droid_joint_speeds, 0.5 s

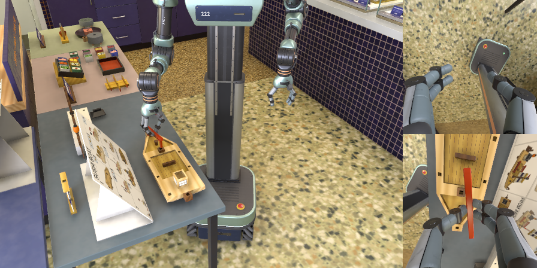R joints -7 8 108 6 -98 49, 383 -279 172, 4 -3 -100, 69 -73 5, 5, tips 0 -12 145, 12 10 146, -12 11 146. L joints -61 17 134 7 -72 119, 100 276 165, 0 2 -100, 28 -96 -2, 64, tips 0 41 145, 12 -40 146, -12 -40 146. Torso joints 928. Base. Camera 1539 65 1024, -80 -10 -59, -10 99 -2

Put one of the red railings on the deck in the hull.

[0.48, -0.14, -0.70, -0.14, 0.22, 0.13, 1.00, 0.000, 0.000, 0.000, 0.000, 0.000, 0.000, 0.000, 0.000, 0.000, 0.00, 0.00, 0.00, 0.00, 0.00, 0.00, 0.49, 0.000, 0.000, 0.000, 0.000, 0.000, 0.000, 0.000, 0.000, 0.000, 0.000, 0.000, 0.000, 0.000]
